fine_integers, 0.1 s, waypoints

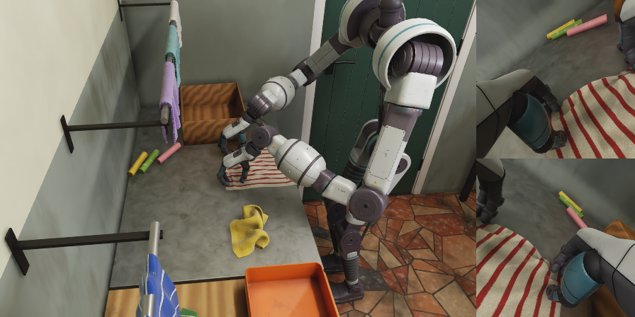R 553 -141 820, 1 0 -100, 100 0 1, 26, tips 21 36 153, 30 82 154, 6 84 154. L 564 55 820, 0 0 -100, -100 -1 0, 40, tips 21 -27 153, 30 -87 155, 6 -89 154. Base. Camera 666 1351 1913, -7 -79 -60, -100 10 -1
55258,-14076,82028,22186,22092,81,2619,2113,3605,15266,2966,8157,15421,605,8371,15378,56426,5465,82044,-22259,22135,-15,4009,2147,-2727,15305,3002,-8683,15456,605,-8868,15422,0,0,0

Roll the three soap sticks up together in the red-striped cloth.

57217,-13441,81656,22260,22142,-57,2731,2109,3381,15335,2973,8146,15331,604,8293,15376,58406,6234,81640,-22292,22201,125,4011,2155,-2748,15309,3017,-8778,15496,610,-8869,15424,15,4,0
